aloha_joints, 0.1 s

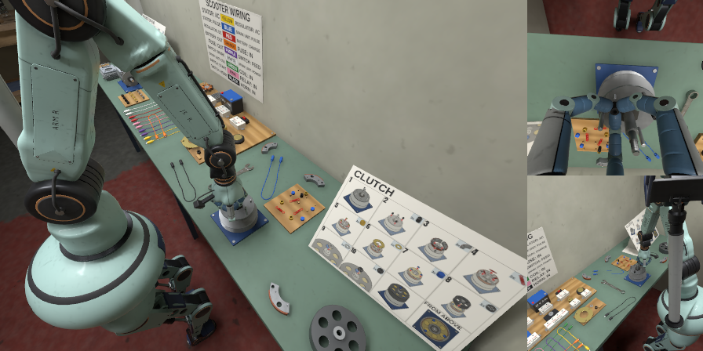R joints 22 15 137 7 22 -92, 289 -124 112, -1 0 -100, 45 89 0, 7, tips 0 -12 132, 10 5 132, -10 5 132. Torso joints 289. Base. Camera 109 -535 736, 41 55 -73, 79 -61 -2
[0.388, 0.262, 2.390, 0.126, 0.386, -1.610, 0.05, 0.000, -0.012, 0.132, 0.010, 0.005, 0.132, -0.010, 0.005, 0.132, 0.289, 0.000, 0.000, 0.000]

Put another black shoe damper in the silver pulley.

[0.386, 0.279, 2.391, 0.133, 0.367, -1.618, 0.00, 0.000, -0.007, 0.129, 0.005, 0.001, 0.128, -0.005, 0.002, 0.129, 0.289, 0.000, 0.000, 0.000]
